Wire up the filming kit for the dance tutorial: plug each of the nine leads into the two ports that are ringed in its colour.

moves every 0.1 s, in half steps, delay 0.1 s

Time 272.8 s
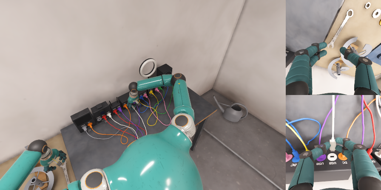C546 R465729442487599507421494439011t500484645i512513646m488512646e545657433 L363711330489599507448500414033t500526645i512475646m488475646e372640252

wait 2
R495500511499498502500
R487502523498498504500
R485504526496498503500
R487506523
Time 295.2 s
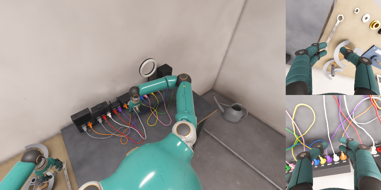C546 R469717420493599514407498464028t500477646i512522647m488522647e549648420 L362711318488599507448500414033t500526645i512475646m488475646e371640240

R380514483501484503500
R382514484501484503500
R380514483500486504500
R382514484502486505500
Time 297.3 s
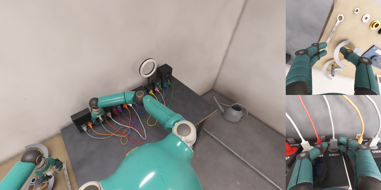C546 R403730413486598512417495445028t500477646i512522647m488522647e486664403 L362711318488599507448500414033t500526645i512475646m488475646e371640240

R496512503
hold
hold
Rt500504500i500496500m500495500
Rt500505500i500495500
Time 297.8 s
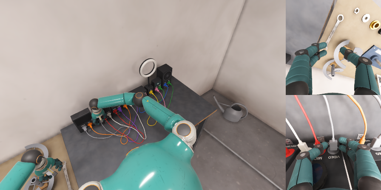C546 R403732414486598512416495445028t500477646i512522647m488522647e485666402 L362710318488599507448500414033t500526645i512475646m488475646e371640240

Rt500505500i500495500m500495500
Rt500505500i500495500m500494500
Rt500505500i500495500m500494500
Rt500505498i500495498m500495498
Rt500518492i500486494m500487494
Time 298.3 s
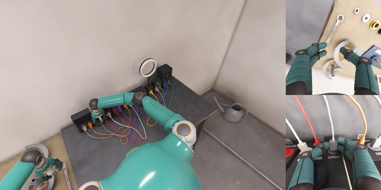C546 R403732414486598512416495445018t500482646i512517647m488517647e485666402 L362710318488599507448500414033t500526645i512475646m488475646e371640240

Rt500529484i500478489m500478489
Rt500532481i500475488m500475487
Rm500475488
hold
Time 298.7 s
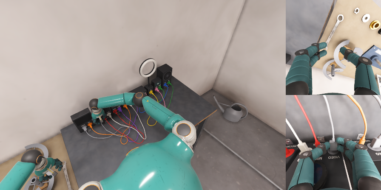C546 R403732414486598512416495445014t500484645i512515646m488516646e485666402 L362711318489599507448500414033t500526645i512475646m488475646e371640240

Rt500530483m500474488
hold
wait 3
R501500503500490500500t500533480i500472487m500472486
R502500505501480498500t500533479i500472486m500471485
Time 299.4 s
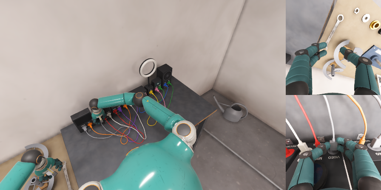C546 R403732414486598512416495445014t500485644i512515646m488516646e485666402 L362710318488599507448500414033t500526645i512475646m488475646e371640240

R503500504503484499500
hold
R497500505500498500500
R494500508
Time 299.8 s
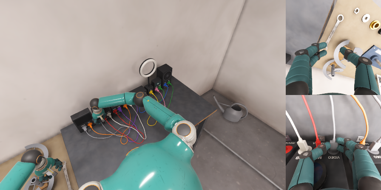C546 R403733414485598511422496437013t500485644i512515646m488516646e486666403 L362710318488599507448500414033t500526645i512475646m488475646e371640240

R492498512
R490498515
hold
hold
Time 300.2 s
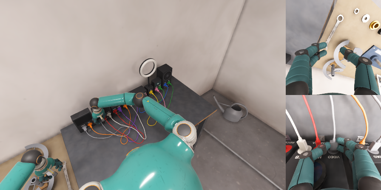C546 R403732414486599510423495437013t500485644i512515646m488515646e485666402 L362710318488599507448500414033t500526645i512475646m488475646e371640240

R496500509
R498502504
R498502504
hold
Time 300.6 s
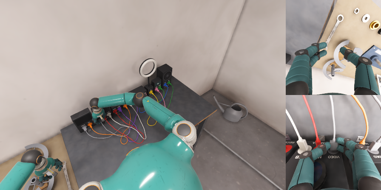C546 R403732414486598510423495437013t500485644i512515646m488515646e485666403 L362710318488599507448500414033t500526645i512475646m488475646e371640240

hold
R499500502t500532481i500473487m500472486
R500500500
R501502498t500531482i500474488m500473487
hold
